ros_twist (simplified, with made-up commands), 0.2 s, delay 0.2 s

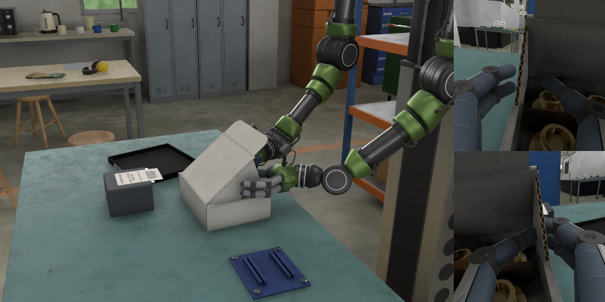R 571 -99 100, 100 -5 5, -5 -100 0, 0, tips 0 2 140, 12 16 145, -12 17 145. L 566 80 99, 100 6 3, 6 -100 0, 32, tips 0 25 145, 12 -24 147, -12 -24 147. Base. Camera 977 989 562, -35 -86 -36, -92 38 -1

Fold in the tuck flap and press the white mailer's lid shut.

right_twist: {linear: {x: 0.000, y: 0.000, z: 0.000}, angular: {x: 0.00, y: 0.00, z: 0.00}}
right_gripper: {position: 0.000}
right_thumb: {thumb_x: 0.000, thumb_y: 0.000, thumb_z: 0.000}
right_index: {index_x: 0.000, index_y: 0.000, index_z: 0.000}
right_middle: {middle_x: 0.000, middle_y: 0.000, middle_z: 0.000}
left_twist: {linear: {x: -0.134, y: 0.011, z: 0.069}, angular: {x: 0.42, y: -0.02, z: -0.26}}
left_gripper: {position: 0.032}
left_thumb: {thumb_x: 0.000, thumb_y: 0.000, thumb_z: 0.000}
left_index: {index_x: 0.000, index_y: 0.000, index_z: 0.000}
left_middle: {middle_x: 0.000, middle_y: 0.000, middle_z: 0.000}
cmd_vel: {linear: {x: 0.000, y: 0.000}, angular: {z: 0.00}}
